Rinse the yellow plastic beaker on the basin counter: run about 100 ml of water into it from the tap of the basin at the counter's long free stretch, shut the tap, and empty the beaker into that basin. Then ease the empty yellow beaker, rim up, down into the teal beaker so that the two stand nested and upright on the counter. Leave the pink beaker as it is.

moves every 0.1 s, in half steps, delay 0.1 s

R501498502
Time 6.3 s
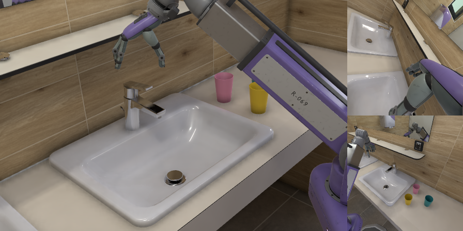C529 R474603512500600500400500499093t515490622i521603619m504605623r487605619l472601598e520569509

R513504513498502501500t500504500i500497501m500496500r500496500l500498501
R532514530496504500500t500506501m500498500
R555524551491508501500t501520503i500490503m500494501l500498501
R570532569489510502500t500501500i500499501m500498500
R579536580488512503500t500508500i500496501m500496500
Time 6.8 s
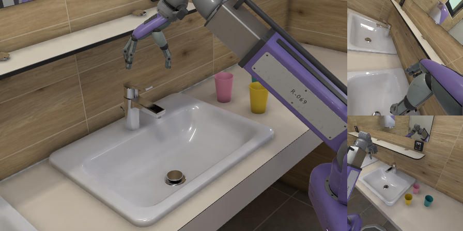C529 R483607521499600495400499504081t515503624i521597621m504600623r488601620l472599600e528573517

R583540583488512503500t500491498i500504499m500501500
R585540582487514501500m500501500
R583540583488514500500t500493499i500503499
R583538583489512502500
R583540583489512502500
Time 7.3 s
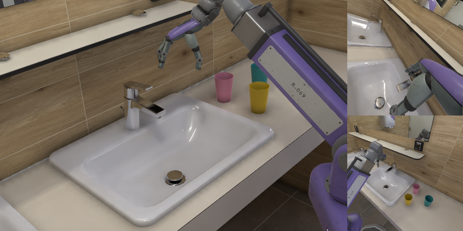C529 R503617541495599484401497515091t515495622i521600620m504601623r487601620l472599600e548584534

R583540583489512502500
R582538581488512500500
R582540581488514500500
R582540581489514502500
R583540583488512503500
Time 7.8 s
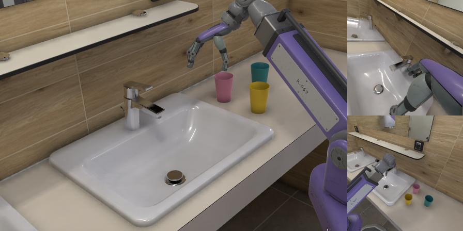C529 R524627561490596475403497526091t515495622i521600620m504601623r487601620l472599600e566594551

R583538583488512503500
R582538581488512500500
R582540581488514500500
R582538581489512502500
R583538583489512502500
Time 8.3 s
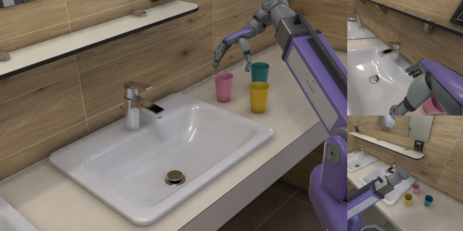C529 R544637581484592465407498536091t515495622i521600620m504601623r487601620l472599600e585603570

R583534583489512502500
R583534583488514503500
R582536581489512502500
R579544576489512502500
R563548560491510501500
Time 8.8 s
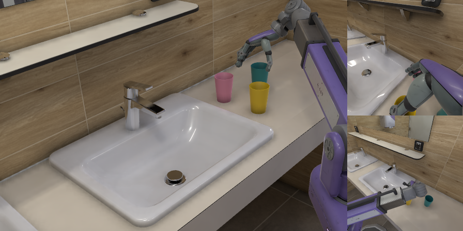C529 R565646602477588458411499546091t515495622i521600620m504601623r487601620l472599600e603612589

R540552539
R518540517499502498500
R505522504
hold
hold
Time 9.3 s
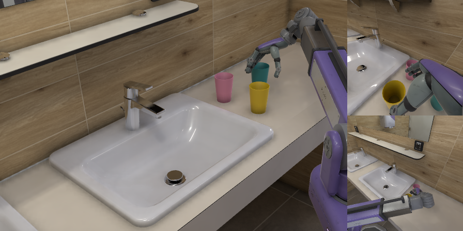C529 R570655607476586456413500548091t515495622i521600620m504601623r487601620l472599600e608618594

hold
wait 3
R496496498
hold
hold
hold
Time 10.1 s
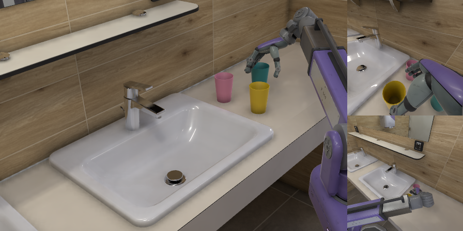C529 R570654607476587456413500548091t515495622i521600620m504601623r487601620l472599600e608618593

R498514489
R495532480
R489548471
R488554472t500501500i500502500m500499500r500499500l500501499
R491546477t500504500i500499501m500496500r500495500l500499501
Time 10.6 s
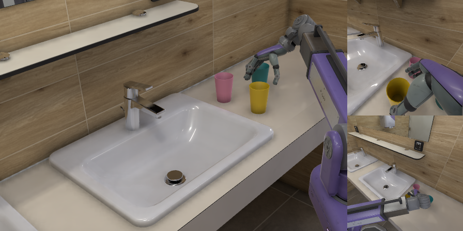C529 R568662602476587456412500548091t515495622i521601620m504601623r487601620l472599599e607625589

R494534487
R498516492t500504500i500497501m500496500r500496500
Ri500496501m500497500l500499501
Rt500501500i500499500m500501500l500497502
Rt500508501i500496501m500499500
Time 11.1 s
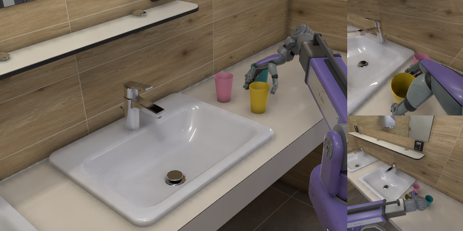C529 R568667600476587456413500548082t515499622i521597621m504596623r488596620l472597601e606629587

Rt500501500i500501500l500499500
Rt500503500i500498501m500495500r500496500l501498501
Rt500504499i500496501m500492500r500493500l501496502
Rt500508500i500492502m500490500r500490500l501493503
Rt500509500i500490502m500489500r500489500l500491503
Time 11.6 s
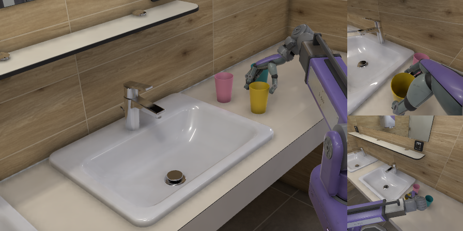C529 R568667601476587456413500548070t515506622i521592622m504589623r488589620l472592603e606629587

Ri500489501m500489500r500489500l500491503
Rt500507500i500497501m500499500r500499500l500497501
Rt501525497i499491501m500496499
Rt502541491i499485500m500493498
R499488498t502540491i499480501m500489498
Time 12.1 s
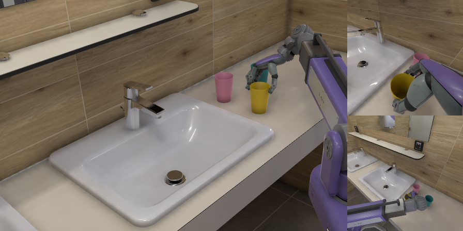C529 R568667600476587456413500548064t515509622i521590623m504587623r488584620l472586605e606629587

R497468495t503540489i499475500m501483497r500499500l500499500
R491452485500498500500i499473500m501481497r500496500l500496501
R484450465499494498500m501482497
R476450445499490498500t503540488i499474499
R470446427499484498500
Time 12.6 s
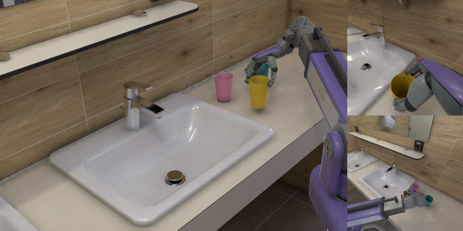C529 R565657595478587455411501545063t515509623i521588623m504586623r488582620l472582606e604621583

R462446415499482498500i499477500m501484498
R456452409499484498500
R444470412497488499500r500495499
R428494424497490499500
R415520444i499475499m501483497
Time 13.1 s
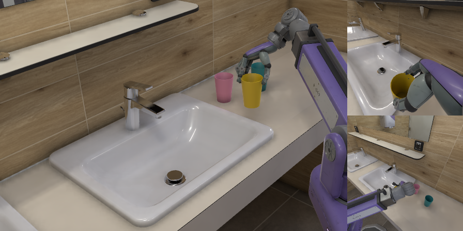C529 R553648574485587453406503534063t516509623i521589623m504587623r487581619l472582606e592614568

R403536461
R400548474498502501500
R398554483500504500500
R399558489500506500500
R400560493500506500500
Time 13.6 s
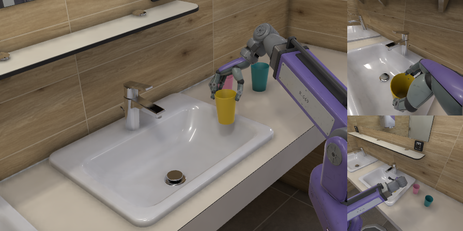C529 R529660567486586452406504535063t516509623i521587623m504586623r487580619l472582606e573623562

R401560495501506502500
R399562496501508502500
R401562492501508502500
R403564491500508500500
R403564487
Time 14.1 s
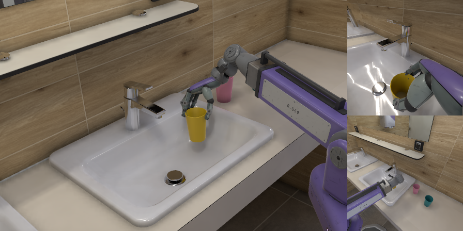C529 R505675565484586452408505539063t516509623i521587623m504586623r487580619l472582606e554635560

R402564482503506501500
R412558467503506501500
R428552450
R446540442
R462532446501502502500
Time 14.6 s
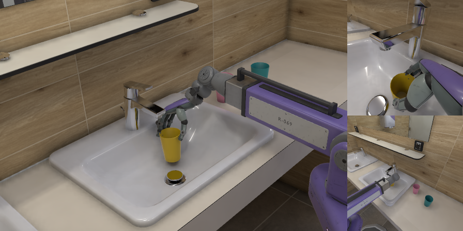C529 R485689556483587453409505542063t516509623i521587623m504586623r487580619l472582606e537646552

R478524460
R489522478
R496514490t501541487i499478499r501495500
hold
R502502499
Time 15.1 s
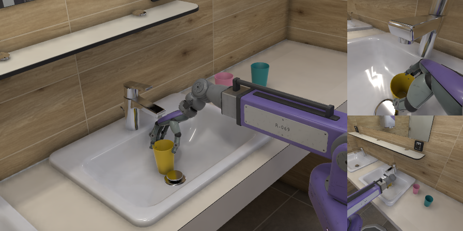C529 R482693551482587453410504542063t516509623i521587623m504586623r488580619l472582606e535649547

R500502500
hold
Rt500532493i500484500m500488498r500496500
Rt500511499i500495501m500496500r500499500
Rt500499500i500501500m500501500r500501500
Rl500501500
Ri499500500m500501500r500501500l500502500
Rt500501500m500501500r500502500
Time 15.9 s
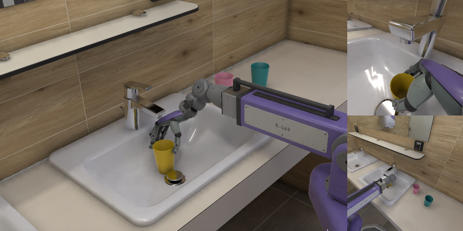C529 R482693551482587454410504543068t516506623i521590623m504588623r488581619l472583606e535650547

Rt500499500i500502500m500503500r500504500l500503499
Rt500494499i500505499m500506500r500509500l500506498
Rt500492499i500508498m500509500r500512500l500510497
Rt499494499i500505499m500506500r500510500
Rt499498500i500501500l500505498
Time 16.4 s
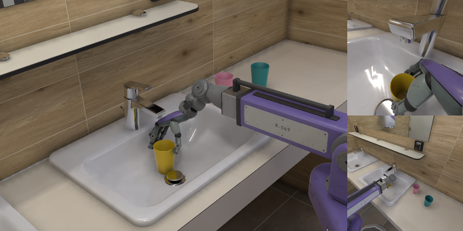C529 R482693551482587453410504543081t516499622i521596621m504595623r488592620l472591604e535650547

Rt500501500m500499500l500502499
Ri500498501
Rt500501500
R504498502t500499500i500501500m500502500r500502500l500502499
R514492515
R525482529r500502500
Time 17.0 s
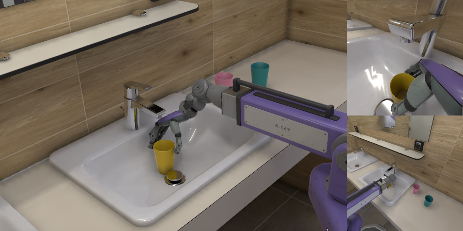C529 R483693552482587453410504543083t515499622i521596621m504597623r488597620l472595602e536649548

R542462538499496503500
R555444537500492507500
R564424520501484513500
R564412498500480519500t500501500i500498501m500499500r500499500l500499501
R560402482500476523500t500505500i500495501m500496500r500495500l500496502
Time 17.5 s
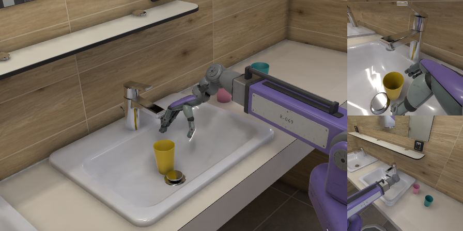C529 R496678558479585452406496534083t515499622i521596621m504597623r487597620l472596602e548640555

R552402478501476528500t500508500i500492502m500492500r500492500l500493503
R536406483505476532500t500511500i500490502m500490500r500490500l500491503
R520414490506480534500t500510500i500490501m500489500r500489500l500491503
R501428502509484534500t500508500i500490500m500489500r500489500l500490503
R489440509510490536500t500506500i500491500m500489500r500489500
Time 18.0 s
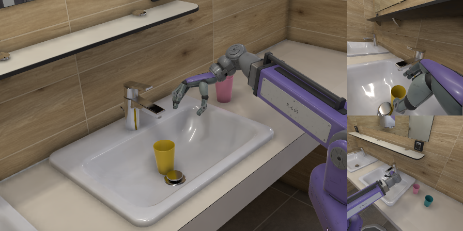C529 R503656555465581452406470517057t515511622i521582623m504584623r488583620l472583606e559630556

R479452515511494538500t500505500i500492500m500489500r500489500l501492502
R474458516514496538500t500506500i500491500m500488500r500488500l501491501
R473466517514498538500t500507500i500490500m500488500r500488500l500490501
R473472517514500538500t500508500i500492500m500494500r500495500l500490500
R473476514514502538500t500508500i500493500m500495500r500496500l500495500
